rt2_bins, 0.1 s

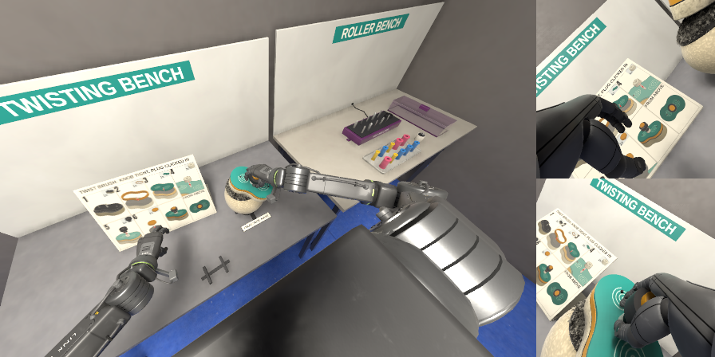R 475 -193 266, 32 24 -92, 90 22 38, 19, tips 13 32 102, 18 65 106, 4 62 104, -11 68 102, -23 70 92. L 468 149 192, 43 -7 -90, -84 32 -43, 41, tips 12 -12 104, 20 -66 106, 5 -67 105, -8 -34 55, -18 -33 50. Base. Head -31 52. Camera 114 -40 791, 53 -32 -79, -52 -85 0

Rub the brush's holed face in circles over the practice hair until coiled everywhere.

0 135 120 128 129 130 128 241 128 128 128 128 128 128 128 128 128 128 128 128 128 128 128 128 128 128 128 128 128 124 128 128 128 128 128 128 128 128 128 128 128 128 128 128 128 128 128 128 128 128
